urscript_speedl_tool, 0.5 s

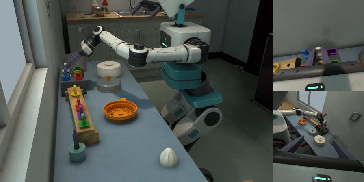R 35 208 1619, -51 42 -75, -85 -11 52, 128. L -379 415 1186, -74 64 -21, -27 0 96, 21. Base. Camera 546, 0 43 90, 100 0 0

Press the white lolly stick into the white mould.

speedl(in_tool([0.000, 0.000, 0.000, 0.00, 0.00, 0.00]), a=5) # right
rq_move(0) # right
speedl(in_tool([-0.009, 0.001, 0.008, 0.00, 0.00, 0.00]), a=5) # left
rq_move(254) # left
set_base([0.000, 0.000, 0.000])
